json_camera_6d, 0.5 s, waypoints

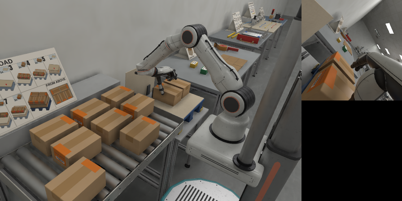R 125 -112 1573, 43 70 57, 55 -70 45, 136, tips 21 -15 175, 34 144 178, 9 145 178, -14 57 92, -30 56 84. Base. Camera 816, 9 -86 -51
{"arm": {"position": [0.125, -0.112, 1.573], "rotation": [-0.719, -0.121, 0.685, 0.549, -0.704, 0.451], "gripper": 0.136, "thumb": [0.021, -0.015, 0.175], "index": [0.034, 0.144, 0.178], "middle": [0.009, 0.145, 0.178], "ring": [-0.014, 0.057, 0.092], "little": [-0.030, 0.056, 0.084]}, "base": [0.000, 0.000, 0.000]}

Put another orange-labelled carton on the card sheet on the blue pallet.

{"arm": {"position": [0.132, -0.116, 1.582], "rotation": [-0.715, -0.124, 0.688, 0.543, -0.717, 0.436], "gripper": 0.132, "thumb": [0.023, -0.009, 0.178], "index": [0.034, 0.144, 0.178], "middle": [0.009, 0.146, 0.178], "ring": [-0.014, 0.057, 0.094], "little": [-0.030, 0.055, 0.085]}, "base": [0.000, 0.000, 0.000]}
